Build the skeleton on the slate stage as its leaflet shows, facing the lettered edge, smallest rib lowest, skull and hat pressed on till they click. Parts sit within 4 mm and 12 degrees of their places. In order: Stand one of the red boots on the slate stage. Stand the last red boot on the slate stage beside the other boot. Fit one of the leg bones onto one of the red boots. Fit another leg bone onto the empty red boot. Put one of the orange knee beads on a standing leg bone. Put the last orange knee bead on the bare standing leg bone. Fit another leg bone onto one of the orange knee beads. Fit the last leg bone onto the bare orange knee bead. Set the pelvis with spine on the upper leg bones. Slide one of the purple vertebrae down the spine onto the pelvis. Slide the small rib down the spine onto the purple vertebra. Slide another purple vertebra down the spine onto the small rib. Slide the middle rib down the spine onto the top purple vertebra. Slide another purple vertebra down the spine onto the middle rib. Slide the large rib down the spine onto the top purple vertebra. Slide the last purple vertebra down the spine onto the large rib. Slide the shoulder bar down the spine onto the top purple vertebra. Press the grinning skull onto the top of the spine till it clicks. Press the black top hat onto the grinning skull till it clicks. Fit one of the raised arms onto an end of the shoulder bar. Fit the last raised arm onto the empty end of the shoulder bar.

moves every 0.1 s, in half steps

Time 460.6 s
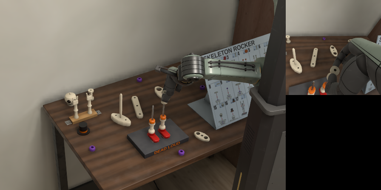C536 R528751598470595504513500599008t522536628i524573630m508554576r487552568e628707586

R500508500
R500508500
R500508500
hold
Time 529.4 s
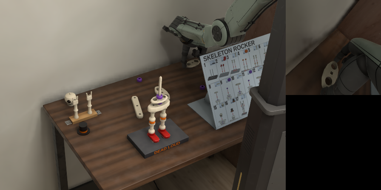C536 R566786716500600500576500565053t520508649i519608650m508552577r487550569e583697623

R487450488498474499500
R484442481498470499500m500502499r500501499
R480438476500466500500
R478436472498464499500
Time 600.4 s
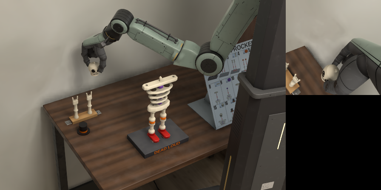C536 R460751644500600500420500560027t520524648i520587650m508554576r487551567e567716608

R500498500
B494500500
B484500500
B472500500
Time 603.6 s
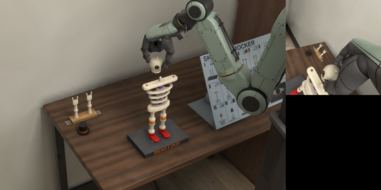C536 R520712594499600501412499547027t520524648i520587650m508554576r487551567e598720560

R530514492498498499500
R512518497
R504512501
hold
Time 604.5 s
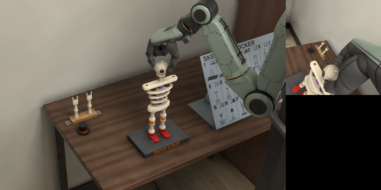C536 R523716594500600500411500545026t519525649i520586650m508554576r487551568e604721557

R500506503499496502500t502531491i505470491
R500506503499496502500r500500499
R500508500
R500510500
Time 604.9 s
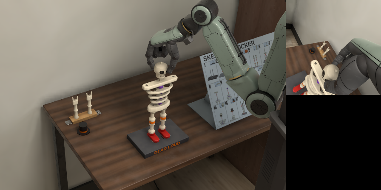C536 R523717594499600499410500543026t519526648i521587650m508554576r487551567e605721557

R500512500
R500512500
R500510500
R500510500
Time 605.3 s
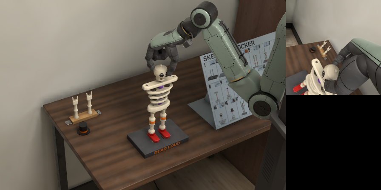C536 R523720594499600499410500543026t519526648i521587650m508554576r487551567e607721556

R500510500
R500508500
hold
hold
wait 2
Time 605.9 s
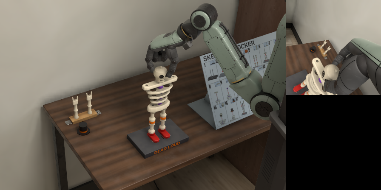C536 R523721594499600500410500543026t519525648i521587650m508554576r487551567e608721555

R500504500
R500508500
R500510500
R500514500t503530492
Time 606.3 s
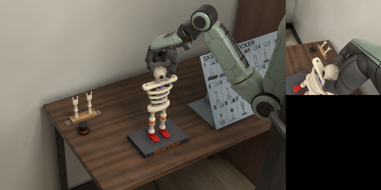C536 R523722594499600500410499543025t519526648i521587650m508554576r487551567e609721555

R500520500
R500522500
R500522500
hold
hold
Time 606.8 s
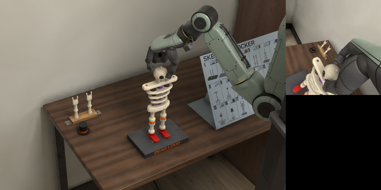C536 R523722594498600500410498543025t519526648i521586650m508554576r487551567e610721554

R500508500t501516497i501484497
R500498500t501500500i500500501
R500498500t500499500i500501500
hold
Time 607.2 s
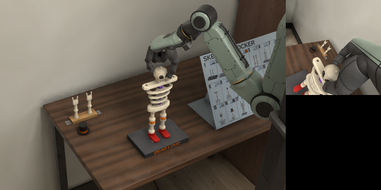C536 R523722595499600500410499543028t519523648i521588650m508554576r487551567e609722555

Rt500500499i500500499
hold
Rt500496500i500504500m500500501r500500501
R500496503t501491500i500509500m500499506r500498506
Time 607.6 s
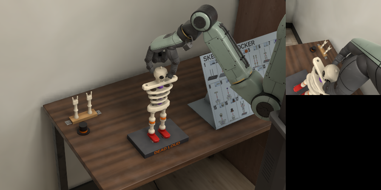C536 R523722594499600499410500543032t519521648i521591650m508553577r487551568e609722555

R506486512t500491501i499510500m500500507r500497508
R511474523t500495500i499505500m500500507r500497508
R509466531500504500500i499500500m500500507r500499506
R504464538497510500500t500501500m500499506r500500504
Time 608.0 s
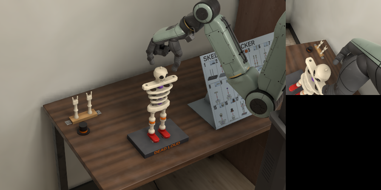C536 R525716600499600499411499545042t519514648i520598650m508553586r487548577e605721558

R491468543494516501500r500501503
R471472546494520501500m500500502
R451482543492524501500r500500501
R436494540492526501500
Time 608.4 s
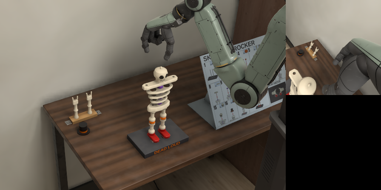C536 R517711609497600493419501559041t519515648i520597650m508552589r487549580e594719566

R424512529492528504500
R418528517492530507500
R418546504492532507500
R420560494493534510500
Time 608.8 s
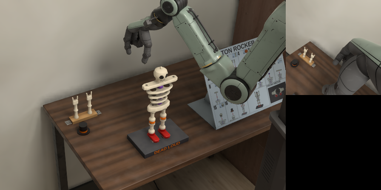C536 R499718612491599487435504576041t519515648i520597650m508552589r487548580e585716568

R423568486495534511500
R430574481496534512500
R435578477498534513500
R439582475498534513500
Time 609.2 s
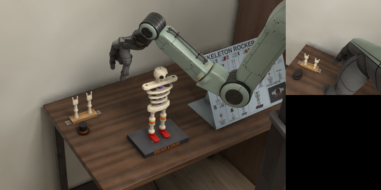C536 R485732609482597487454503589041t519515648i520597650m508552589r487548580e584716564

R443584473498532513500
R446586473499532514500
R448588472499532514500
R450588471501532513500
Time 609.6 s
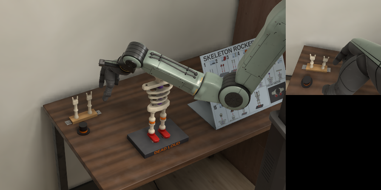C536 R470753603469595492480502598041t519515648i520597650m508552589r487548580e581716560

R454586471501530513500
R457586474501528513500
R461580479502526511500
R466574482501524508500
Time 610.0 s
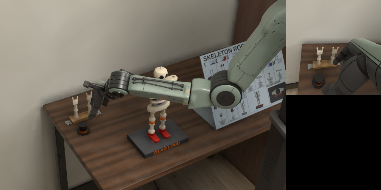C536 R460771599461592500501500600041t519515648i520597650m508552589r487548580e573713557

R475562487501520508500
R482548494501514506500
R491530499500506503500
R497510500
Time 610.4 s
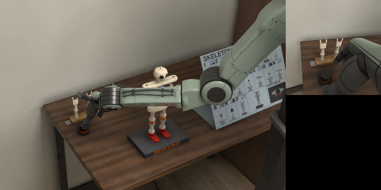C536 R457780598458591504509500600041t519515648i520597650m508552589r487548580e565709557

hold
hold
hold
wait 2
R502502501
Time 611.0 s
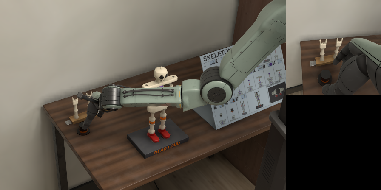C536 R457780598458591504509500600041t519515648i520597650m508552589r487548580e565709557

hold
hold
R499500502
R492508507t500504500i500496500
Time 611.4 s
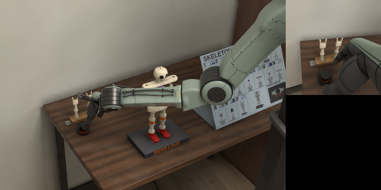C536 R457781598458591504509500600041t519515648i520597650m508552589r487548580e565709557

R485516511t500505500i500495500
R483522513i500495500
R487526511t500504500i500495500
R491528506t500504500i500495500
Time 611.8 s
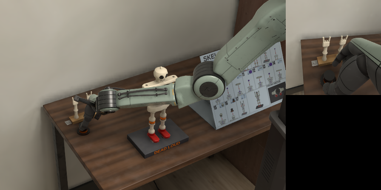C536 R453786601458591504509500600032t519521648i520591650m508552589r487548580e559705558

R494528505
R495526504t501499500i499500500
R499524502t501506499i501493499m500500499r500500499
R500516500t500500501i500499500m500500501r499500500
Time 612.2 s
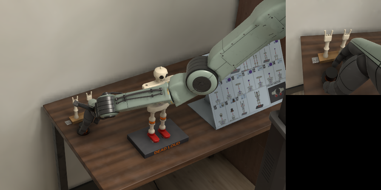C536 R453792601458591504509500600025t520524648i520586649m508552589r487548579e553701559

Rt500502500i500498500m500500501r499500500
Rt501510499i501490499m500500498r500500498
Rt500501500i500501500m500501500r501500500
Rt499499500i499502500m500500501
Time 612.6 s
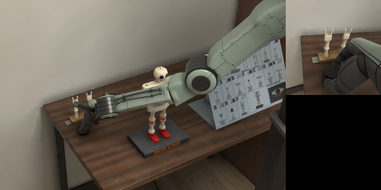C536 R452792601458591504509500600020t520528648i520583649m508553589r487548579e552701559

R500502500t499499501i499501501
R500504500t500504500
R500504500t500505500i500496500
Rt500505500i501494500
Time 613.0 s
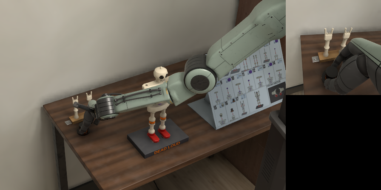C536 R452793601458591504509500600017t520531649i520582650m508552590r487548579e552700559

Rt500504500i501494500
Rt500504500i501495500
R500500500t500503499i500497499m500500499
Rt501509498i501491498m500500497r500500498
Rt501514496i502486496m500499496r500500496
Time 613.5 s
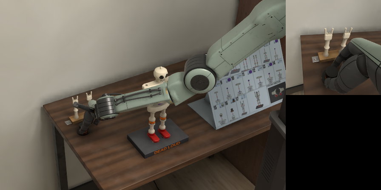C536 R452793601458591504509500600014t520533649i521579650m508552589r487548579e552700559

Rt501515496i502485496m500500496
Rt501516496i502484495m500500496r500500496
Rm500500496r500500497
R500496500m500500496r500500497
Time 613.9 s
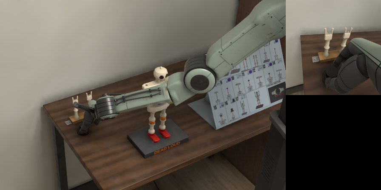C536 R452793601458591504509500600012t519533648i520578650m508552583r487548574e551700559

R500480500t502515496i502485496m500500496r500501497
R502464501
R507454500500494500500m500500496r500501497
R514454501500490500500
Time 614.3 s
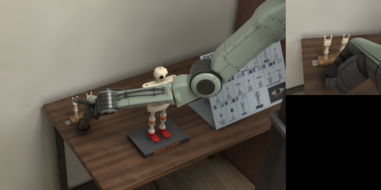C536 R453786601458591503507500600012t519534648i520578650m508552579r487549570e558705559

R517456500500490500500m500501497r500501497
R519452501502488501500
R523444502503484500500
R530438502501482498500m500501499r499501499
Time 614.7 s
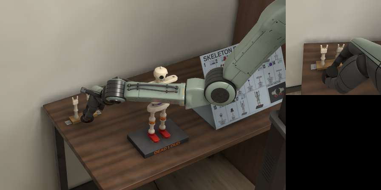C536 R457777601458591500499499600013t519534648i520578650m508553576r487550568e570711558

R534432500500482500500
R540428499502480501500
R543422502502476501500
R546418501501474498500
